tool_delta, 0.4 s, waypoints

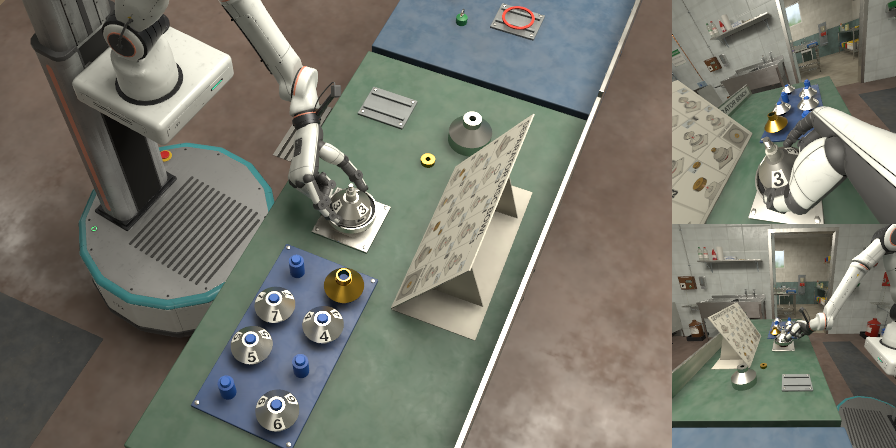R -10 1599 1132, 66 62 -43, -54 -1 -84, 56, tips 21 14 177, 21 118 178, 9 64 90, -14 61 81, -31 59 74. Base. Camera 1671, -2 83 56, 100 2 0

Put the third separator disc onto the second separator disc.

R518500477500500500505t500496500i500504500m500500500r500500500l500500500
